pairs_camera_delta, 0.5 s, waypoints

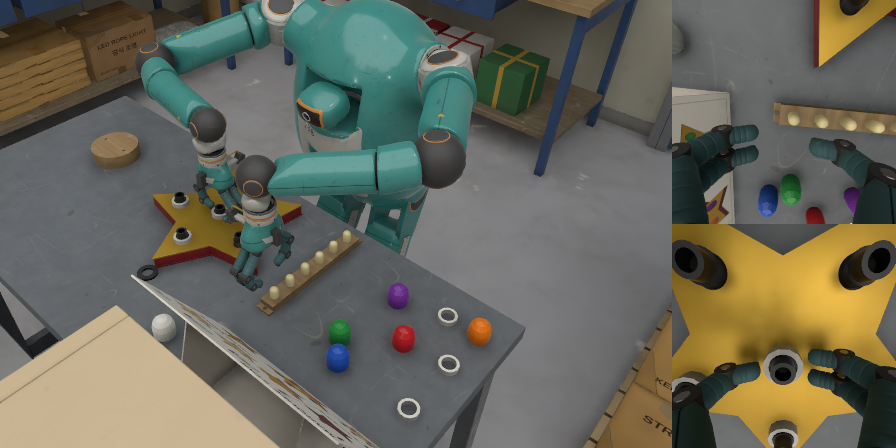R -263 -24 1402, -1 75 66, 79 41 -46, 45, tips 0 -31 129, 12 31 130, -12 31 131. L -133 96 1179, 0 75 66, 62 -52 59, 48, tips 0 33 129, 12 -32 131, -12 -32 130. Base. Camera 948, 1 -75 -66

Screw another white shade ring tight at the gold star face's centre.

R: position x=+0 y=+0 z=+0 rotation rx=+0.9 ry=-47.9 rz=-41.9 grip=-11 thumb thumb_x=+0 thumb_y=+5 thumb_z=+0 index index_x=+0 index_y=-6 index_z=+0 middle middle_x=+0 middle_y=-7 middle_z=+0 | L: position x=+0 y=+0 z=+0 grip=-1 thumb thumb_x=+0 thumb_y=+0 thumb_z=+0 index index_x=+0 index_y=-1 index_z=+0 middle middle_x=+0 middle_y=+0 middle_z=+0
